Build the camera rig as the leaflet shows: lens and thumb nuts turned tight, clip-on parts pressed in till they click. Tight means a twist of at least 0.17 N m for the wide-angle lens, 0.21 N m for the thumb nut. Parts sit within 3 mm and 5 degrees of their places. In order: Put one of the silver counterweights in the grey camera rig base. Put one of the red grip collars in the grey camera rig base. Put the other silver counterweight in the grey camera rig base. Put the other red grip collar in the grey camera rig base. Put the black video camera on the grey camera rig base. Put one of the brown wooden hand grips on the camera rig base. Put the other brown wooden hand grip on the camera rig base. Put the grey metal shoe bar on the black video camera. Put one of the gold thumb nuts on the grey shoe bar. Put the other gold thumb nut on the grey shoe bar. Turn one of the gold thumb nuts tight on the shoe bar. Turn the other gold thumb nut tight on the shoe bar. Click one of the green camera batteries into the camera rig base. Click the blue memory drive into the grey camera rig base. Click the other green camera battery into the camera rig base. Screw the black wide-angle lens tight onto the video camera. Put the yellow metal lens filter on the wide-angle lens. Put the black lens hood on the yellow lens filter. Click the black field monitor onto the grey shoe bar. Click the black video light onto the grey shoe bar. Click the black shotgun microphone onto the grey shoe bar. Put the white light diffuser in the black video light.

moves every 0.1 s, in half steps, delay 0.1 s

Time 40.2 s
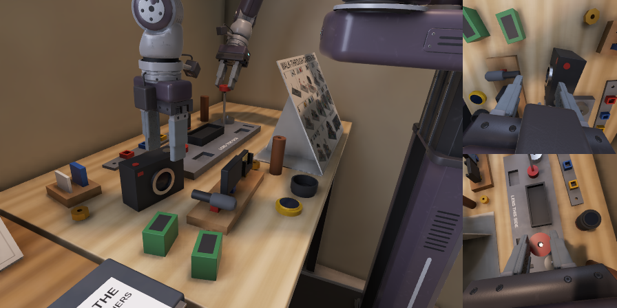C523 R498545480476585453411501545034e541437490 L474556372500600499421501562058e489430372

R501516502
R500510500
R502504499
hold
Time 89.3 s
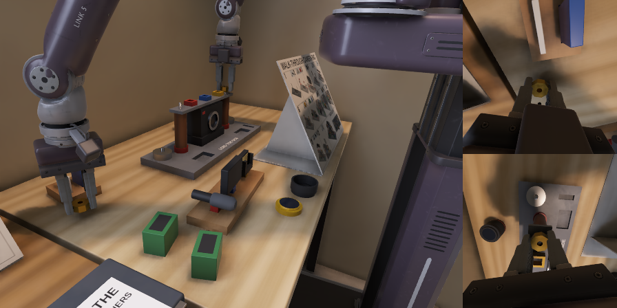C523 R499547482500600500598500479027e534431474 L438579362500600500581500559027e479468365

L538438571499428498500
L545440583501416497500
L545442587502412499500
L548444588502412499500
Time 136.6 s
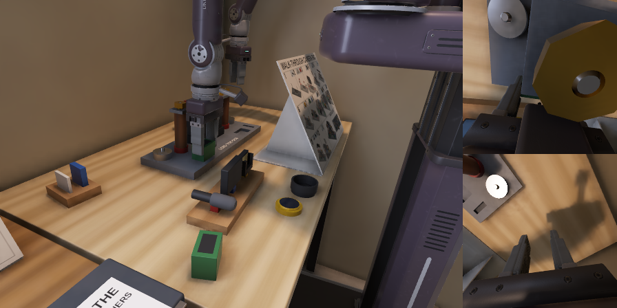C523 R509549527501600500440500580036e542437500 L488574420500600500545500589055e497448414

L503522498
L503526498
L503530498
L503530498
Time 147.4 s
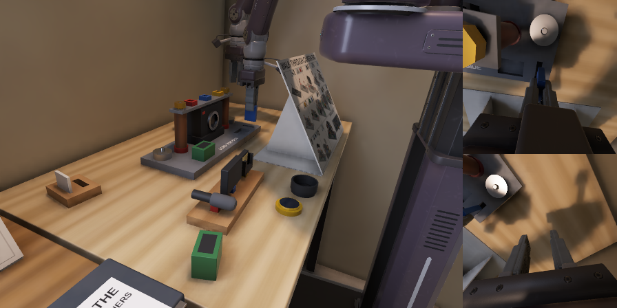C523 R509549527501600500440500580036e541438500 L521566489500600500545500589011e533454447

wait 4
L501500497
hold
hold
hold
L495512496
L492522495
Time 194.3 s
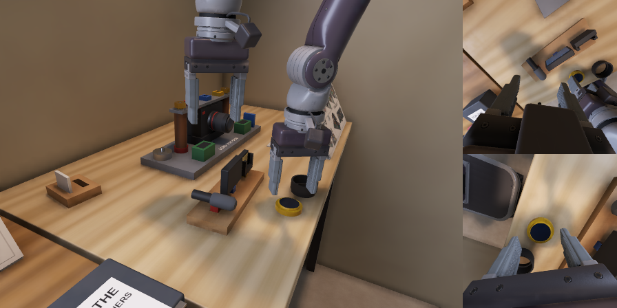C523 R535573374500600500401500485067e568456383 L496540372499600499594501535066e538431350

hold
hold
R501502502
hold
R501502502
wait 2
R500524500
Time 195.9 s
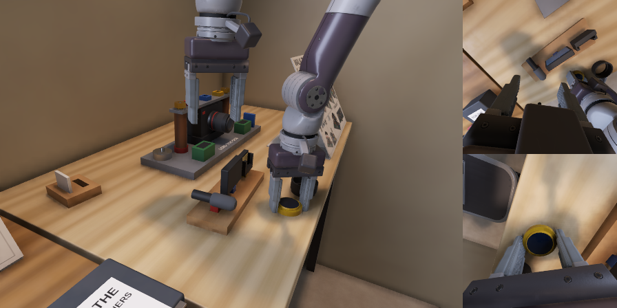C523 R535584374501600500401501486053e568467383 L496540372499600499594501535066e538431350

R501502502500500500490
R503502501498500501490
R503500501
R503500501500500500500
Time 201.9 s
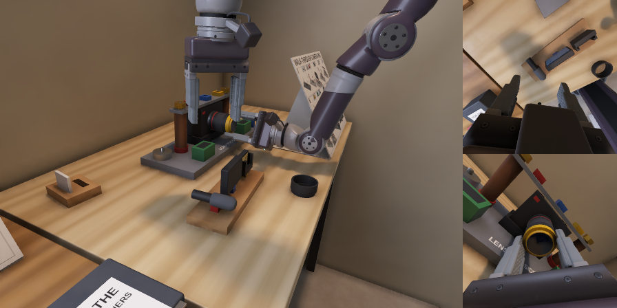C523 R503564447411501546522413545053e583502414 L496540372499600499594501535066e538431350

hold
hold
hold
hold
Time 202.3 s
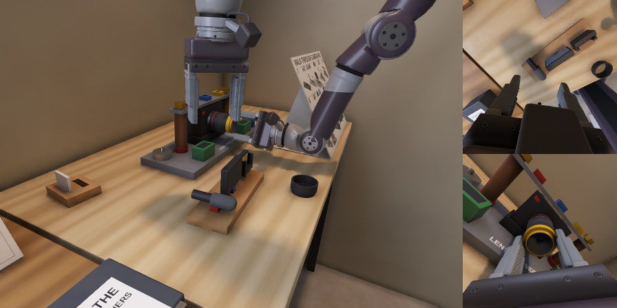C523 R504564447411501546522414545053e583502414 L496540372499600499594501535066e538431350

R511500495
R520500490
R515500493
hold
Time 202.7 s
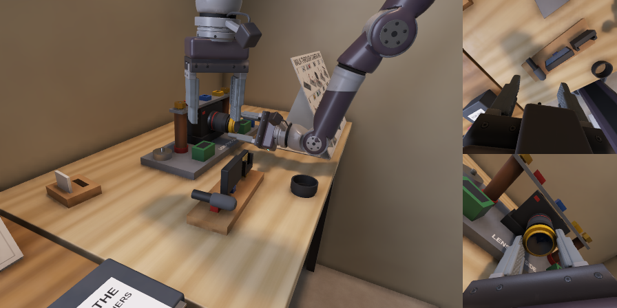C523 R506564446411501546522413545053e583501414 L496540372499600499594501535066e538431350

hold
hold
R498502501
R497502502
R495502503
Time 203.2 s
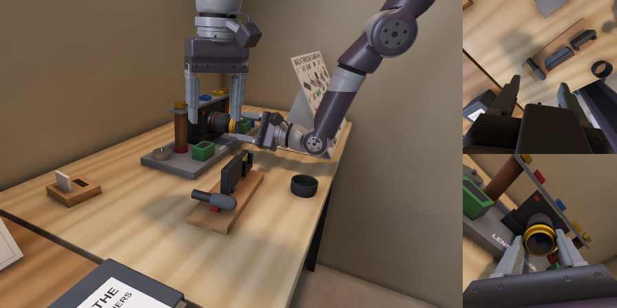C523 R506564446411501546522413545053e583501414 L496540372499600499594501535066e538431350

R492502503
R490502504
R492500505
R495500503
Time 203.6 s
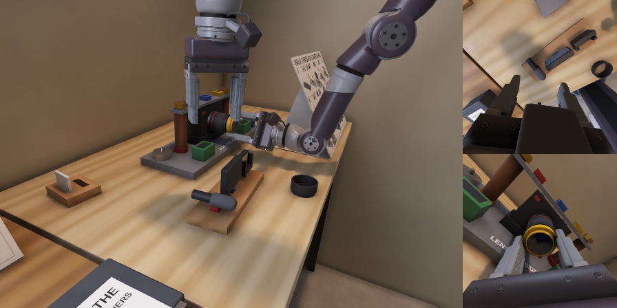C523 R504564447411501546522414545053e583502414 L496540372499600499594501535066e538431350

hold
hold
hold
R495502503
R490502504
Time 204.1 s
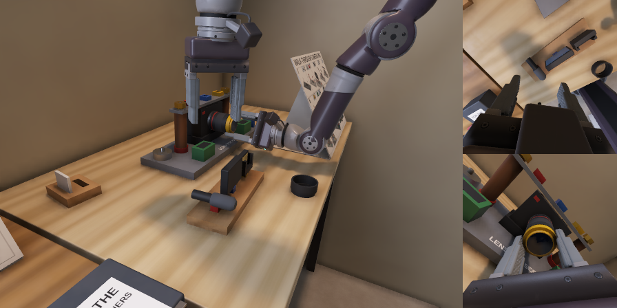C523 R504564447411501546522413545053e583502414 L496540372499600499594501535066e538431350

R485500507
R480500510500500500500
R475500513
R472500515
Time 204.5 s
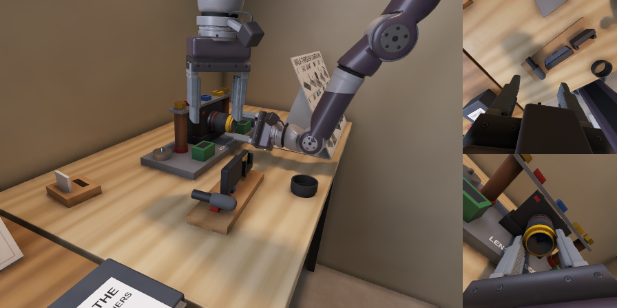C523 R503564447411501546522413545053e584503415 L497540372499600499594501535066e538431350

R472500515
hold
R480502510
R488502507
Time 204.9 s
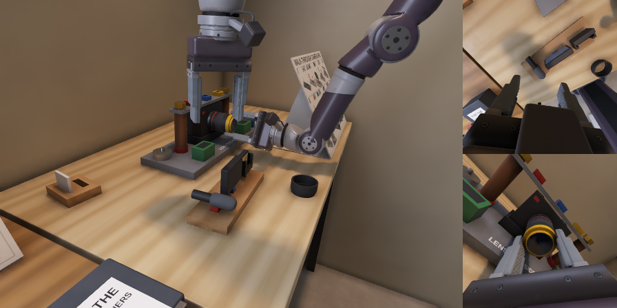C523 R503564447411500546523413545053e584504415 L497539371499600499594501535066e538432350

R492502505
R495502503
hold
hold
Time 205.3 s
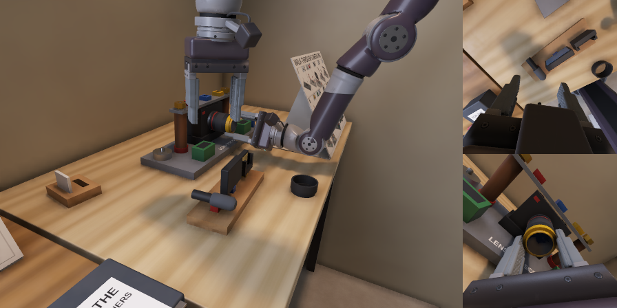C523 R503564447411500546523413544053e584503414 L496540372499600499594501535066e538432350

R498502501
R503502498
hold
hold
hold
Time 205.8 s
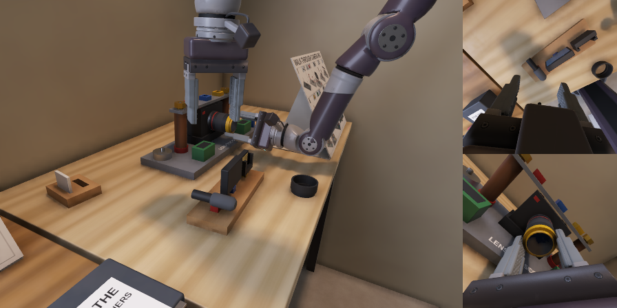C523 R503564447411500546523413544053e583503414 L496540372499600499594501535066e538431350

hold
R503502498499500498511
hold
hold
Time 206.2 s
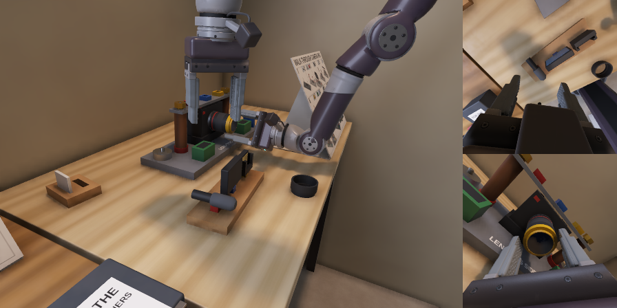C523 R504564447411500546523413545064e583502414 L496540372499600499594501535066e538431350

R500502500
hold
hold
R504500500
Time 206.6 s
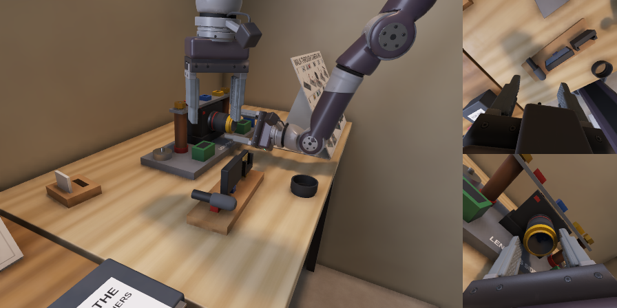C523 R503564447411501546522413545064e583502414 L496540372499600499594501535066e538431350

R510500496
R515500493
R528498485
R538494478499500498500
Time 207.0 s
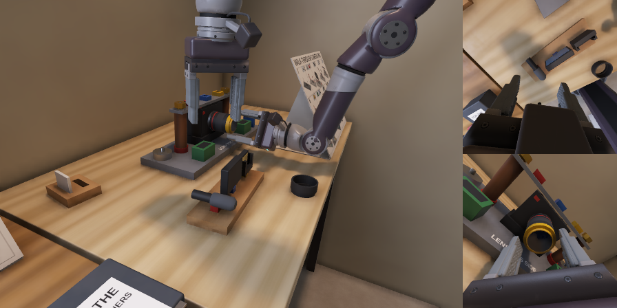C523 R506564446411501546522413545064e583501414 L496540372499600499594501535066e538431350

R530496484e481472496
hold
Re458490505
hold
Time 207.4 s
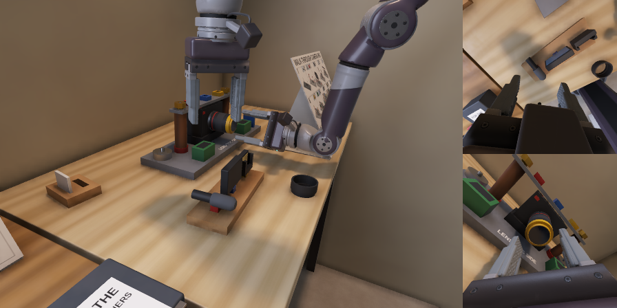C523 R511563443411502546521413545064e581497413 L496540372499600499594501535066e538432350

hold
Re460490504
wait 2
R505500492497498495508
R517494468482492478500
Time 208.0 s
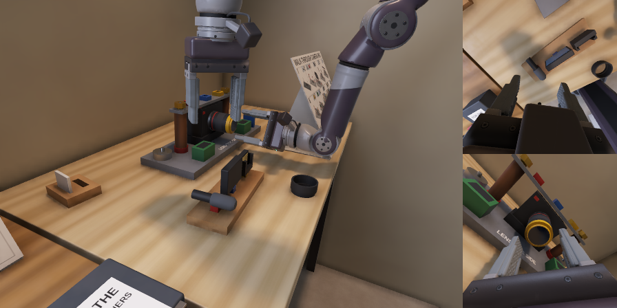C523 R510563443411502546521413545064e581497413 L496540372499600499594501535066e538431350

R533490439467484462500e428366498
R542494424456478452500
R548500415447474446500e424360515
R554508414452478438500e420376508
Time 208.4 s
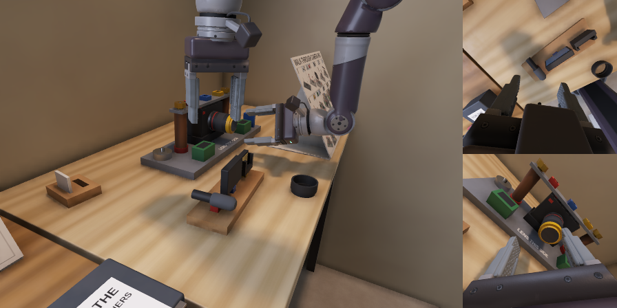C523 R516561433411531533497423564072e572476413 L496540372499600499594501535066e538431350

R557512414463484434500e434386490 Le500498500
R564514410472488426500
R568514410481490422500
R571514410488492420500
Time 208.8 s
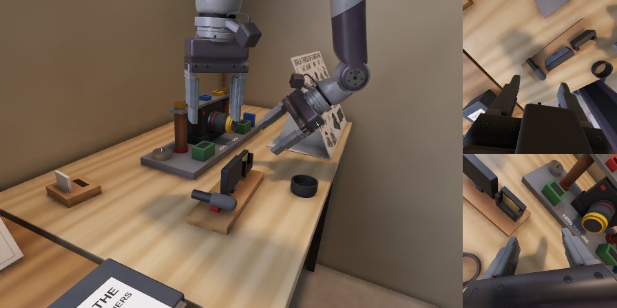C523 R528563414435576508459456580072e559452410 L496540372499600499594501535066e538431350

R571514415491494423500
R561514428496494434500
R547516444499496446500
R531516464501498464500
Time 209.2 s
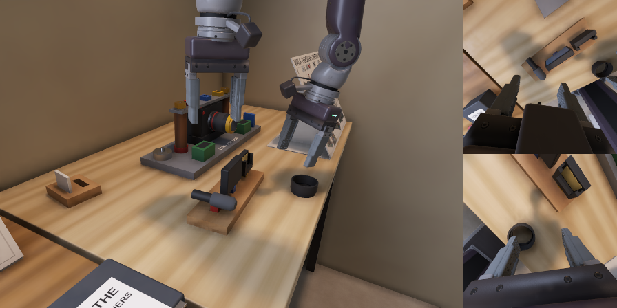C523 R542566397482598500440489579072e559441397 L496540372499600499594501535066e538431350

R520512480501498478500
R511508491
R503504498501500497500
hold
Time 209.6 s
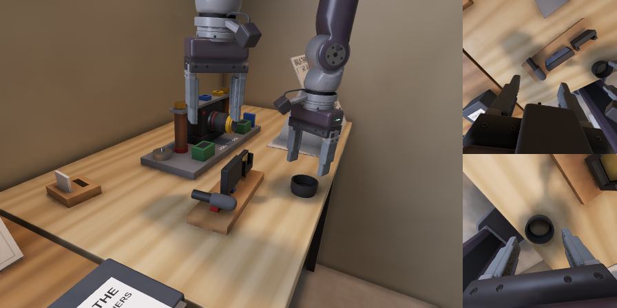C523 R546568391500600500438500579072e559443393 L496540372499600499594501535066e538431350

hold
R502518499
R503536501
R503550501
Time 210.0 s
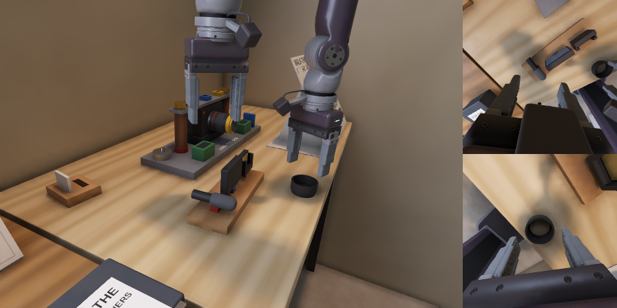C523 R546570391501600500438500579072e559445393 L496540372499600499594501535066e538431350

R501552502
R501544502
R502530499
R502516499
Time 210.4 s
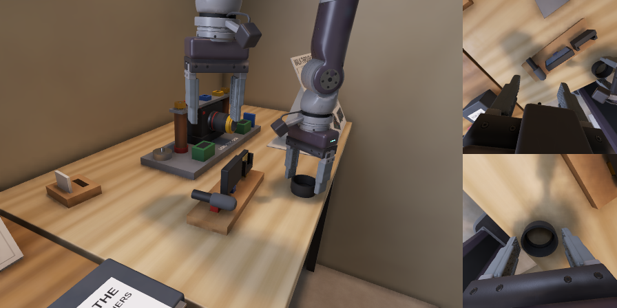C523 R546580392501600500438501579072e558455393 L496540372499600499594501535066e538431350

R502504499501500502460
R501502502501500502460
R503502501500500500460
R503502501500500500490
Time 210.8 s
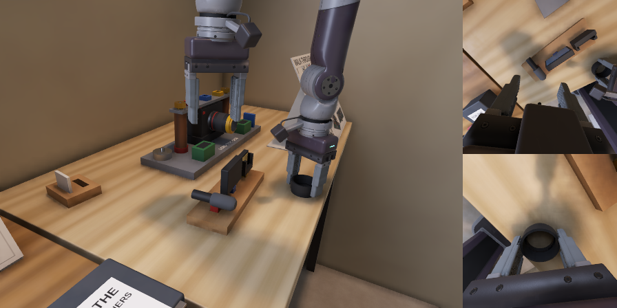C523 R546582392500600500438500579057e558457393 L496540372499600499594501535066e538431350

R503502501500500500490
R503502501500500500490
hold
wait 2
R500496500
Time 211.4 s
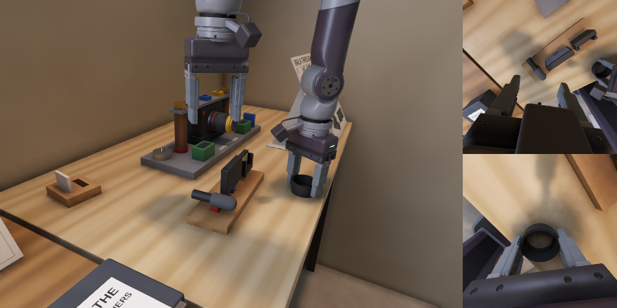C523 R546582392501600500438500579057e558457393 L496540372499600499594501535066e538431350

R499488503499500503500
R495472508498500508500
R489462516497502518500
R469462541498502542500
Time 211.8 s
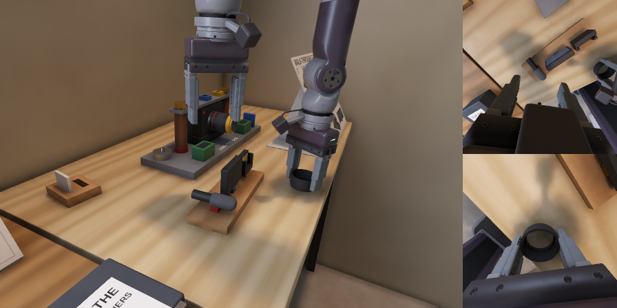C523 R545577393496600499438498579057e558453394 L496540372499600499594501535066e538431350

R452466566500504564500
R443470581506506577500
R440474585510506583500
R442476588517508584500
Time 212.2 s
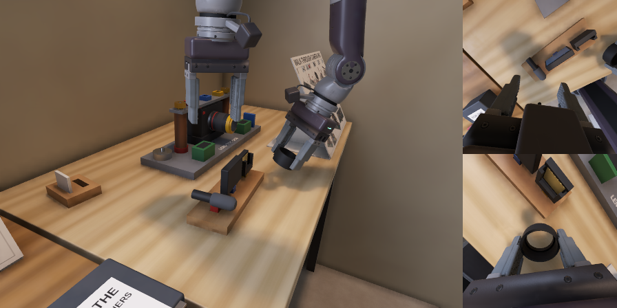C523 R534570407452588502448470580057e559450404 L496540372499600499594501535066e538431350

R448476587522510580500
R454478584534516573500
R459480581544522567500
R464486577552526560500
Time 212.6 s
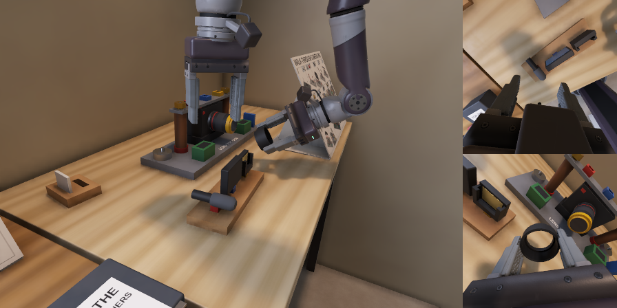C523 R523565425415547522482433572057e562468414 L496540372499600499594501535066e538431350

R468490572552526552500
R471500559538520542500
R471506547524512530500
R476506529511504517500
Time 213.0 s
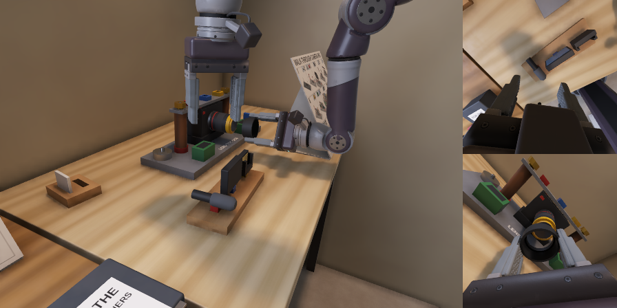C523 R515563440411505544518414547057e568491413 L496540372499600499594501535066e538431350

R482504513
R490502504
hold
hold
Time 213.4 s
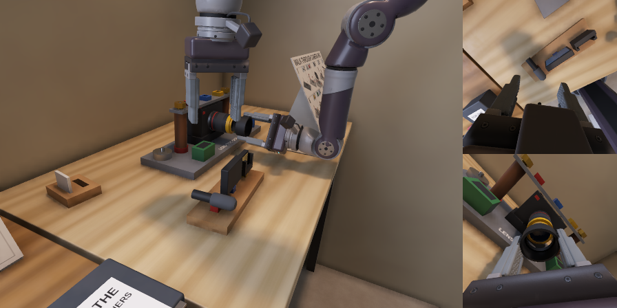C523 R512564443411500545523413544057e572497415 L496540372499600499594501535066e538431350

hold
R492502503500502500500
R485502507
R485500507
R489500505
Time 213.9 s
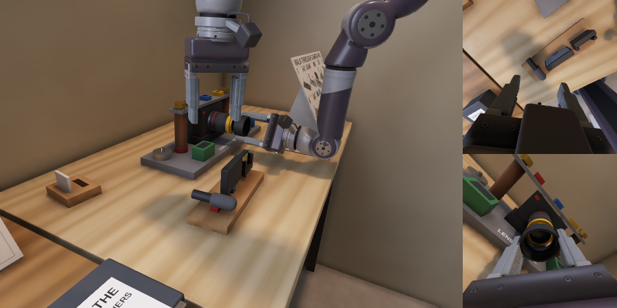C523 R510564444411500546523413544057e572497415 L496540372499600499594501535066e538431350

R492500505
R493502504
R497502502
hold
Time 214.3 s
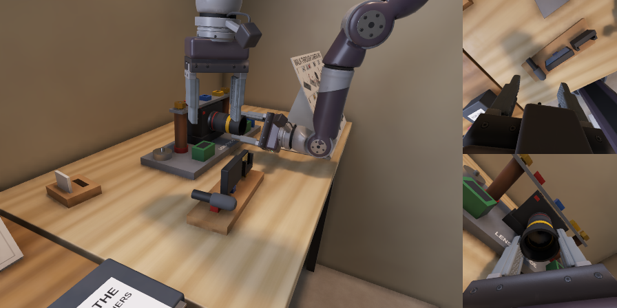C523 R508564445411500546523413544057e572497415 L496540372499600499594501535066e538431350

hold
R495500503
R492500505
R485500507
R482500509
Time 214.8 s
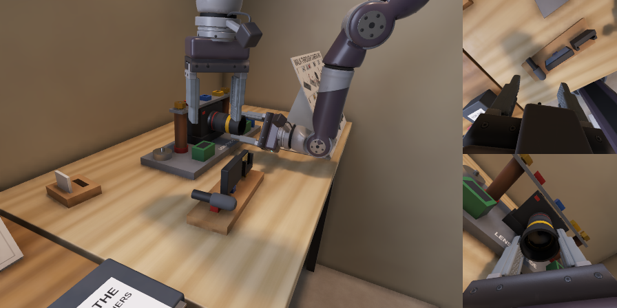C523 R508564445411500546523413544057e572497416 L496540372499600499594501535066e538431350

R479500511
R475500513
hold
hold
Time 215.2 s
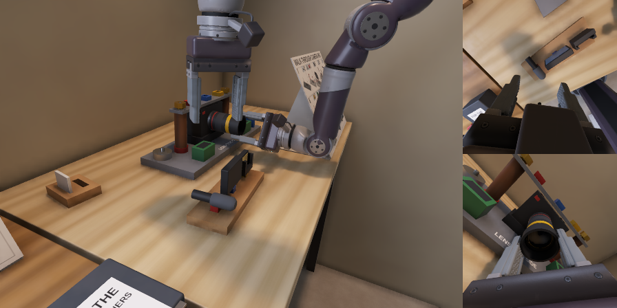C523 R507564445411500546523413544057e572498416 L497539371499600499594501535066e538432350

R482502509
R490502506
R493502504
R497502502
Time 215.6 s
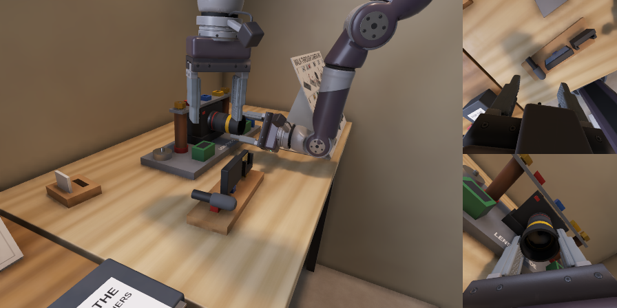C523 R507564445411500546523413544057e572498416 L496540372499600499594501535066e538432350

hold
hold
R500502500
R502502499
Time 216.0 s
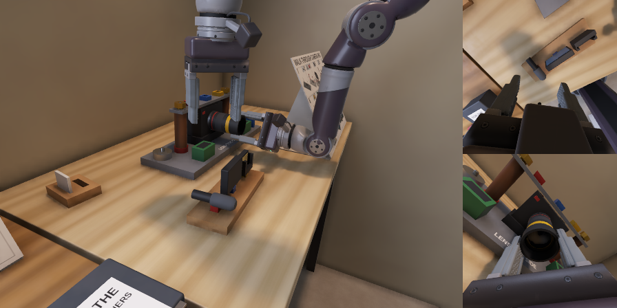C523 R507564445411500546523413544057e572497416 L496540372499600499594501535066e538432350

R503502498
hold
hold
R502502499500500500512 L507506503500510500500
